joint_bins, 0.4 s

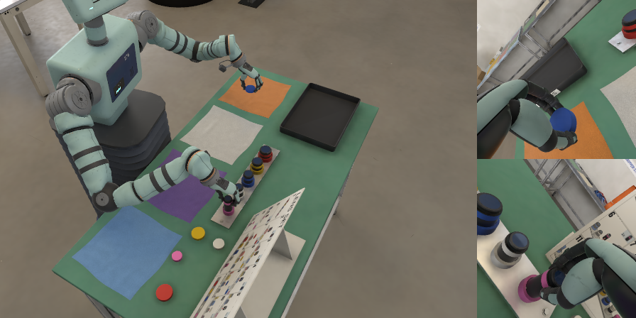R joints 38 40 -22 101 58 -97 65, 561 -240 72, 0 0 -100, 100 -1 0, 22, tips 11 22 104, 17 56 105, 2 56 105. L joints 28 41 -7 122 72 -119 74, 484 273 127, 0 0 -100, -100 -4 0, 33, tips 13 -16 104, 18 -60 105, 4 -62 105. Torso joints 255. Base. Camera 811 -901 1103, -20 62 -76, 95 31 0

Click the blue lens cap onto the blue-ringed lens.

125 126 126 125 122 135 125 22 128 128 128 128 128 128 128 128 128 128 128 128 128 128 128 128 54 128 128 128 128 128 128 128 128 128 128 128 128 128
